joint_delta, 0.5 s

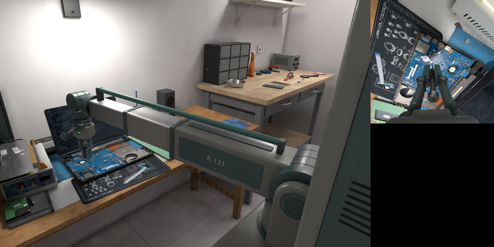R joints -12 92 164 164 2 -93 73, 812 170 85, -3 4 -100, 87 49 -1, 10. Torso joints 543. Base. Camera -76 458 576, 67 -63 -38, -68 -73 1

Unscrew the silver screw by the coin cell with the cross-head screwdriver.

R498495501501504499203491 B500500500
